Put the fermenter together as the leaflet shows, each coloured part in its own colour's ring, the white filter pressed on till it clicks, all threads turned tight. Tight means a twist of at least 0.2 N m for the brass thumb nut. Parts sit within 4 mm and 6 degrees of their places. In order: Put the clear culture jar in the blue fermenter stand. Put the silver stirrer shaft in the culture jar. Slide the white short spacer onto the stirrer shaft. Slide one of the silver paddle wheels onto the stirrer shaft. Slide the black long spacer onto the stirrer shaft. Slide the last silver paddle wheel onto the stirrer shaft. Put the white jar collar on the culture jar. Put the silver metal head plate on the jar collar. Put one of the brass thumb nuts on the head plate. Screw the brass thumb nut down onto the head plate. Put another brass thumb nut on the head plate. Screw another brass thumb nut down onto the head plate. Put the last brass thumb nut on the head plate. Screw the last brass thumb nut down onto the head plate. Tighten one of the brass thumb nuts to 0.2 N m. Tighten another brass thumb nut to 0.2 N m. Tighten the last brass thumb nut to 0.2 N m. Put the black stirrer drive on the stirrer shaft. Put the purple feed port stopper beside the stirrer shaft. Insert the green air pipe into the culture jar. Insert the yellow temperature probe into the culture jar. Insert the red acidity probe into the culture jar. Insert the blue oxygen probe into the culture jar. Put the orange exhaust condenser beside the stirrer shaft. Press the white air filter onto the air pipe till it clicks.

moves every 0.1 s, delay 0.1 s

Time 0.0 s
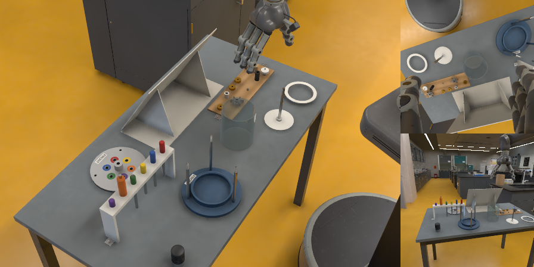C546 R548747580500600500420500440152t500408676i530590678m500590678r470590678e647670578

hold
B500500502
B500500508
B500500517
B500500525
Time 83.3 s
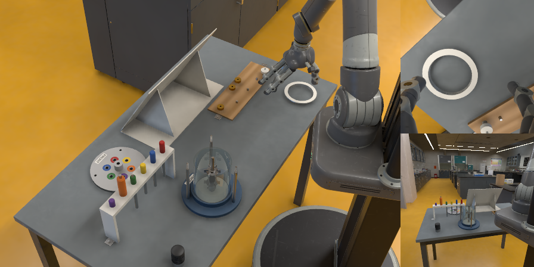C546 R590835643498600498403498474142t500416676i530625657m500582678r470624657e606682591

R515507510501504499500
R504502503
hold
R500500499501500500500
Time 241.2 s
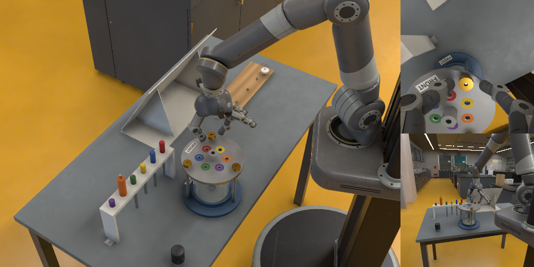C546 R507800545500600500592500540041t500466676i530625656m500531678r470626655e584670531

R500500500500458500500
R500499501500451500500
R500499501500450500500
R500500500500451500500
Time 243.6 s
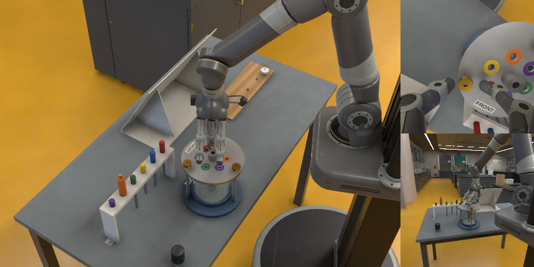C546 R507800545500600500503500400041t500467676i530625656m500531678r470626655e584670540

R500500500500451500500
R501500500500451500500
R501500500500461500500
R500500500500481500500
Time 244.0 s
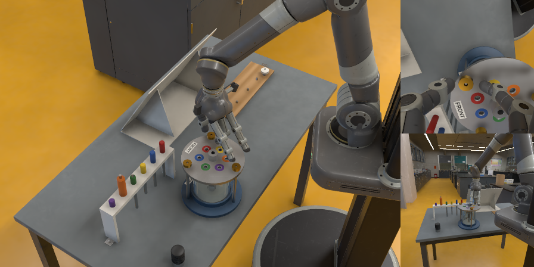C546 R507800545500600500571500429041t500467676i530625656m500531678r470626655e584670542

R500500500500495500500
hold
hold
Rt500509500m500493502
Rm500487498
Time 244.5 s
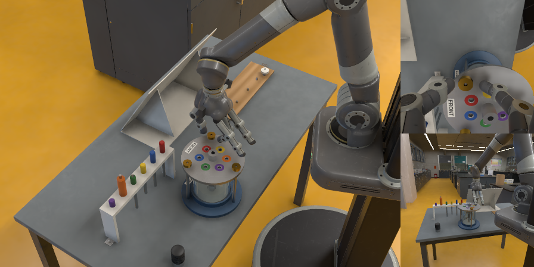C546 R507800545500600500582500443041t500467676i530625656m500531678r470626655e585670542

Rt500507500m500486497
Rm500485496
Rt500504500m500487497
Rt500506499m500487496
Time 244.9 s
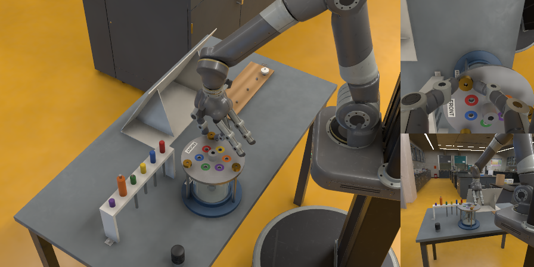C546 R507800545500600500582500442022t500473676i530625656m500519677r470626655e585670542

Rt500508498
Rt500510497
Rt500512497
Rt500513496
Rt500514495
R500500500
R500500500500504500500
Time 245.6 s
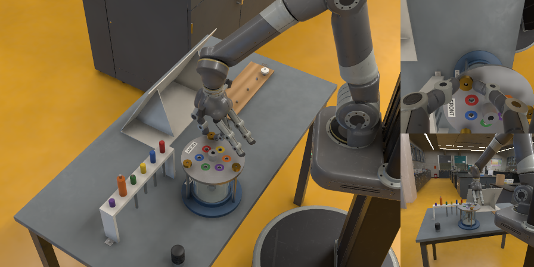C546 R507800545500600500582500442020t500475676i530625656m500519677r470626655e585670542

R500500499500521500500
R500500499500539500500
R500500499500548500500
R499500499500550500500
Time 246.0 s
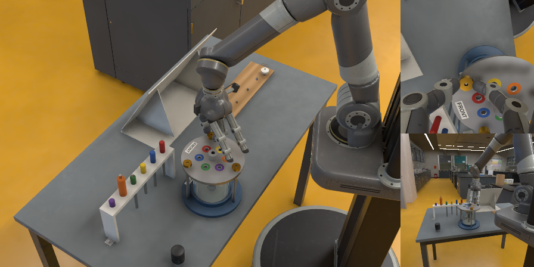C546 R507800545500600500552500414020t500476676i530625656m500519677r470626655e584670541

R499500500500549500500
R499500500500549500500
R499500500500549500500
R499500500500549500500
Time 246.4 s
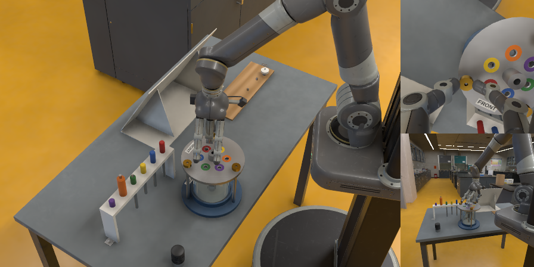C546 R506800545500600500478500402020t500476676i530625656m500519677r470626655e584670540

R499500500500548500500
R499500500500548500500
R499500500500549500500
R499500501500549501500
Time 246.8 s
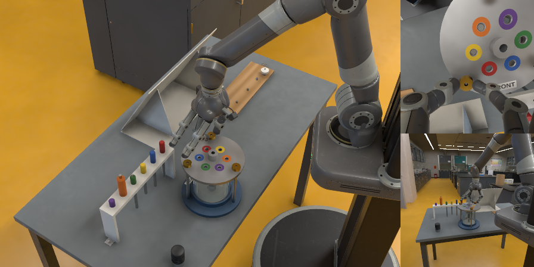C546 R506800545500600500417500444020t500476676i530625656m500519677r470626655e583670539

R500500501500549501500
R500500501500549500500
R500500501500549500500
R500500501500549500500
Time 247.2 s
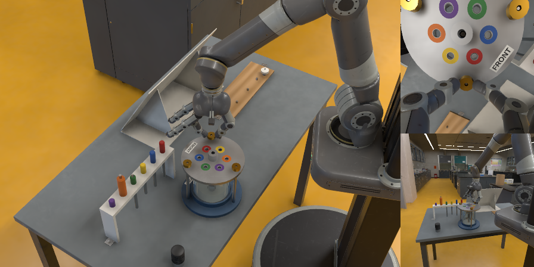C546 R506800546500600500401500517020t500476676i530625656m500519677r470626655e584670537

R500500501500549500500
R500501501500548500500
R501501501500548500500
R501500501500549500500
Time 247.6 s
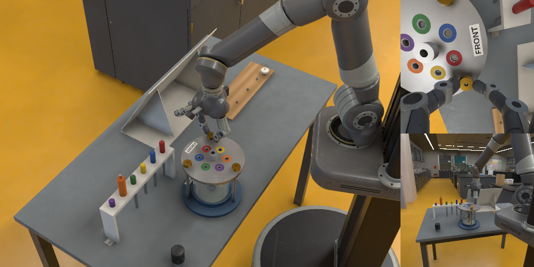C546 R506800546500600500440500580020t500476676i530625656m500519677r470626655e584670536

R501500500500549500500
R501500500500549500500
R501501500500549500500
R501501500500549500500
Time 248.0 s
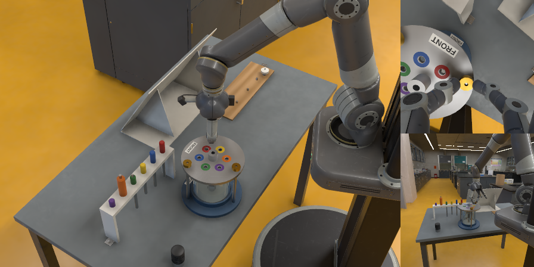C546 R507800546500600500512500599020t500476676i530625656m500519677r470626655e584670534

R501500500500549500500e499500492
R501500500500549500500
R501501499500548500500
R501501500500539500500
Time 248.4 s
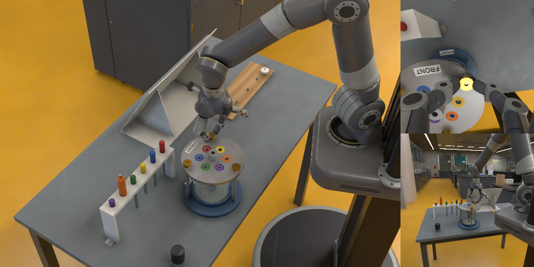C546 R507800546500600500577500564020t500476676i530625656m500519677r470626655e584670532

R501500500500519500500
R501500500500505500500
hold
hold
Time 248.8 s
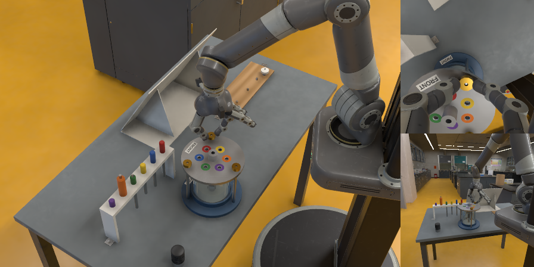C546 R507800545499600500591501541020t500476676i530625656m500519677r470626655e584670531

Rt500487500m500509500
Rt500484499m500508499
Rt500484498m500507498
Rt500493500m500508500
Rt500502501m500505502
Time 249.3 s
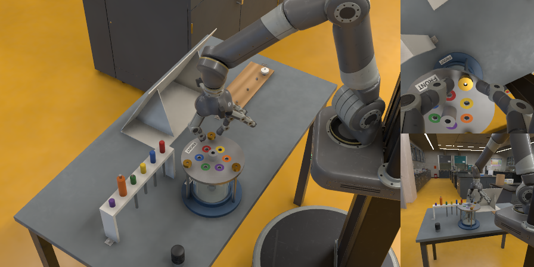C546 R507800546500600500591500541039t500463675i530625656m500526676r470626655e584670531

Rt500506501
hold
hold
hold
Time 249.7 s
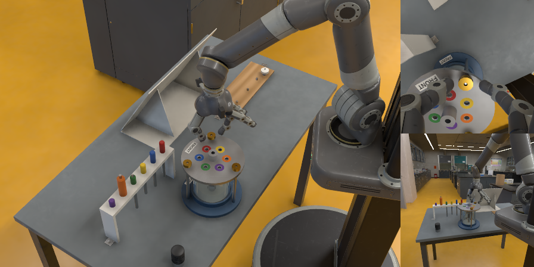C546 R507800545500600500591500541041t500466676i530625656m500531678r470626655e584670531

hold
R500500500500479500500
R500500500500457500500
R500500501500451500500
R500500501500451500500
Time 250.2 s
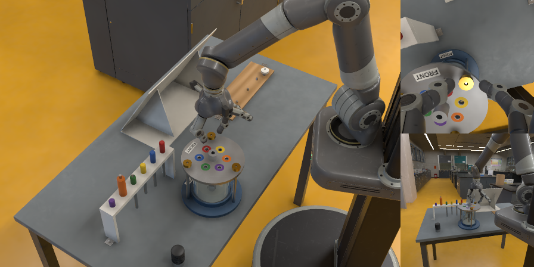C546 R507800545500600500573500568040t500467676i530625656m500531678r470626655e584670532

R499500500500451500500
R499500500500451500500
R500500500500451500500
R500499500500451500500
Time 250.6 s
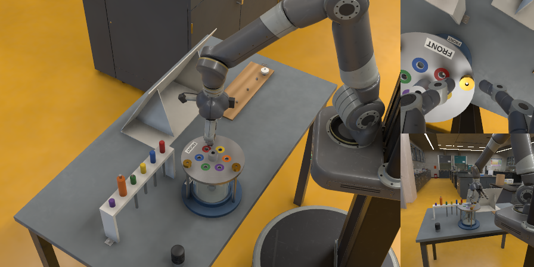C546 R507800546500600500506500600040t500467676i530625656m500531678r470626655e584670534

R500499500500451500500
R499500500500451500500
R499500500500451500500
R500500500500451500500
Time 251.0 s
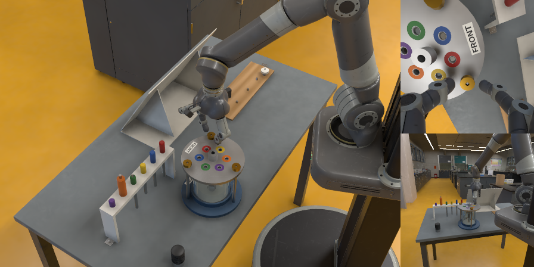C546 R507800545500600500435500576040t500467676i530625656m500531678r470626655e584670535

R500500500500451500500
R500500500500451500500
R499500500500451500500
R500500500500451500500
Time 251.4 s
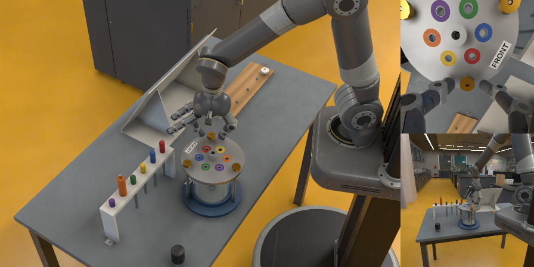C546 R507800545500600500401500510040t500467676i530625656m500531678r470626655e584670537

R500500500500451500500
R500499499500451500500
R500499499500451500500
R500500500501451500500
